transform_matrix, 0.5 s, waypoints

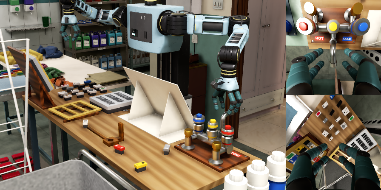R 320 -400 355, 0 0 -100, -71 71 0, 27, tips 19 -22 131, 19 22 131, -19 22 131, -19 -22 131. L 127 607 179, 0 1 -100, 1 -100 -1, 50, tips 19 34 132, 19 -32 131, -19 -32 131, -19 32 131. Base. Camera 1207 1537 684, -56 -77 -31, -81 59 -1
right matrix: -0.705 -0.709 -0.004 0.320 -0.709 0.705 0.001 -0.400 0.002 0.003 -1.000 0.355; gripper: 0.027; thumb: 0.019 -0.022 0.131; index: 0.019 0.022 0.131; middle: -0.019 0.022 0.131; ring: -0.019 -0.022 0.131
left matrix: 1.000 0.005 0.002 0.127 0.005 -1.000 0.007 0.607 0.002 -0.007 -1.000 0.179; gripper: 0.050; thumb: 0.019 0.034 0.132; index: 0.019 -0.032 0.131; middle: -0.019 -0.032 0.131; ring: -0.019 0.032 0.131
base: 0.000 0.000 0.000

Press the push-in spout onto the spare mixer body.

right matrix: -0.705 -0.709 -0.004 0.320 -0.709 0.705 0.001 -0.399 0.002 0.003 -1.000 0.355
left matrix: 1.000 0.006 -0.001 0.122 0.006 -1.000 0.003 0.582 -0.001 -0.003 -1.000 0.259; gripper: 0.060; thumb: 0.019 0.038 0.131; index: 0.019 -0.039 0.131; middle: -0.019 -0.038 0.131; ring: -0.019 0.038 0.131
